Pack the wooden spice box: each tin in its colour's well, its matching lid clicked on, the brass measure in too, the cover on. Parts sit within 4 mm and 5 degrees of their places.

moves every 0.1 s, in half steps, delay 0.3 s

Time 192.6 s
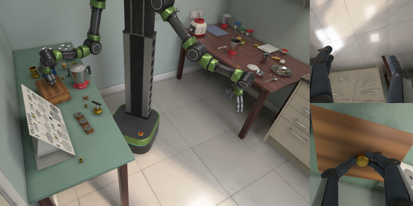C541 R330726548502600498585497447019t500482644i512517646m488518646e396681608 L647721510511599491487511599126t500575645i512426647m488426647e575651550

Rt500486501i500514500m500513500
R498500503t500479501i500521500m500520500
Rt500481501i500520500m500518500
Ri500513500m500512500
Rt500495500
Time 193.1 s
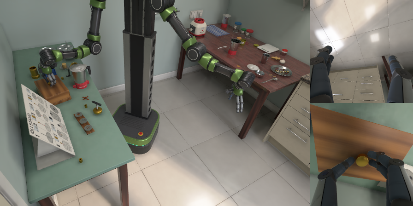C541 R330726548502600498585497447037t500472645i512526646m488528647e396681608 L647721510511599491487511599126t500575645i512426647m488426647e575651550

hold
R499496502
R499476502
R499454507
R501438534
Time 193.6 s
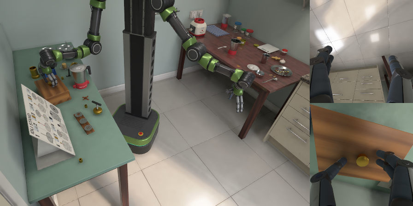C541 R330726549502600498585497447068t500457646i512542646m488542647e396681608 L647722510511599491487511599126t500575645i512426647m488426647e575651550

R502432565
R502436594502500501500
R499438607
R498442611503500502500
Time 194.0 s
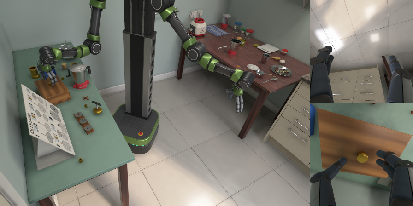C541 R330720549502600498585497447069t500456646i512542646m488543647e396681608 L647721510511599491487511599126t500575645i512426647m488426647e575651550

R497446607
R495454593503500502500
R497464574
R498478547
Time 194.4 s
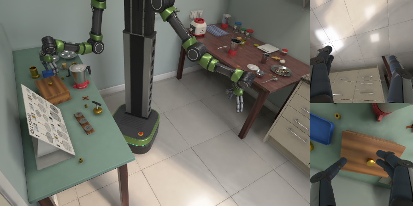C541 R330710565501600499585498447069t500456646i512542646m488543647e400683615 L647721511511599491487511599126t500575645i512426647m488426647e575651550

hold
hold
hold
R498500503
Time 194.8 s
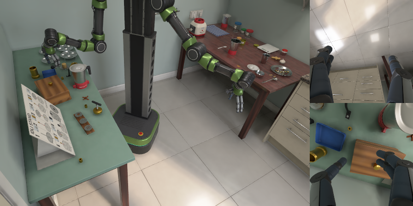C541 R330704577500600499585500447069t500456646i512542646m488543647e403684620 L647721511511599491487511599126t500575645i512426647m488426647e575651550

hold
hold
hold
hold
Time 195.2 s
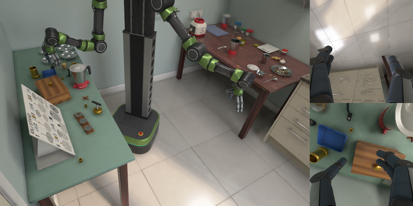C541 R330703578500600500585500447069t500456646i512542646m488543647e403684621 L647721510511599491487511599126t500575645i512426647m488426647e575651550

hold
hold
hold
hold
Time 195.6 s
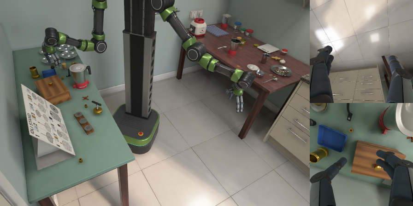C541 R330703578500600500585500447069t500456646i512542646m488543647e403684621 L647721510511599491487511599126t500575645i512426647m488426647e575651550

done
